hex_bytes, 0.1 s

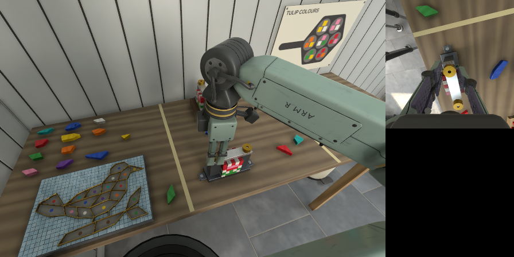R 57 377 285, 0 100 0, -9 0 100, 32. Base. Camera 486, 0 71 71, 100 0 0

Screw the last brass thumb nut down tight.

7F67FC7F6800804554BBF800800800
